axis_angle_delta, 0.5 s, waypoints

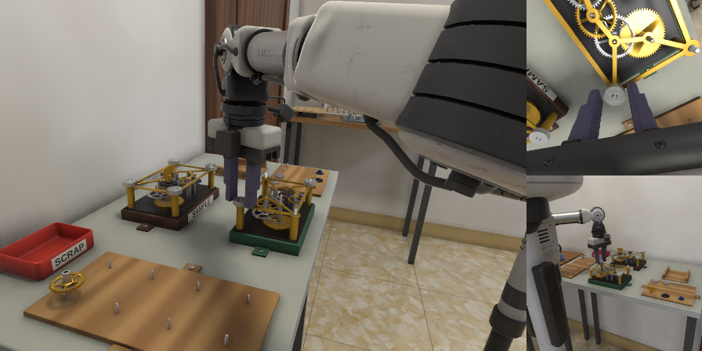R 638 40 82, 0 0 -100, -94 34 0, 31. Base. Camera 470 513 294, 25 -91 -33, -96 -29 6

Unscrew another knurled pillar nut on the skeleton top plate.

position: 0.0 0.0 0.0; rotation: 0.01 0.00 -1.00 67.1
base: 0.0 0.0 0.0
